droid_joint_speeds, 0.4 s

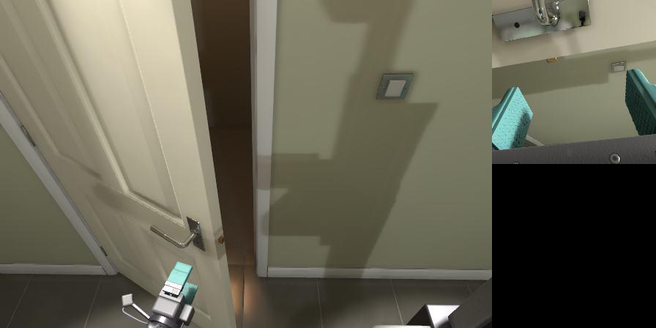R joints 2 85 85 -89 -106 0, 566 -190 1050, -30 -95 -1, -1 -1 100, 94. Torso joints 582. Base. Camera 393 168 1837, 4 -68 -73, -100 -2 -3

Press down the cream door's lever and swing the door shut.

[0.00, 0.000, 0.000, -0.02, 0.00, 0.00, 0.00, -0.066, 0.000, 0.000, 0.000]
